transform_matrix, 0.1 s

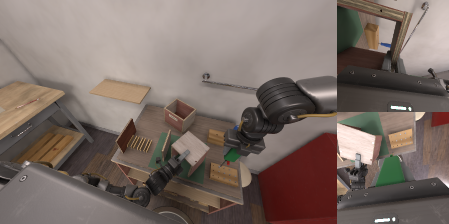R 410 -150 336, 1 1 -100, 1 -100 0, 42. L 432 18 184, 87 -50 1, 0 0 100, 11. Base. Camera 125 24 805, 66 21 -72, 30 -95 0
right matrix: 1.000 0.014 0.008 0.410 0.014 -1.000 0.005 -0.150 0.008 -0.005 -1.000 0.336; gripper: 0.042
left matrix: 0.497 -0.005 0.868 0.432 0.868 0.002 -0.497 0.018 0.000 1.000 0.005 0.184; gripper: 0.011
base: 0.000 0.000 0.000

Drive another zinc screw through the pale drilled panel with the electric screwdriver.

right matrix: 1.000 0.016 0.005 0.406 0.016 -1.000 0.005 -0.106 0.005 -0.005 -1.000 0.373; gripper: 0.032
left matrix: 0.495 -0.011 0.869 0.432 0.869 0.001 -0.495 0.018 0.004 1.000 0.010 0.181; gripper: 0.000
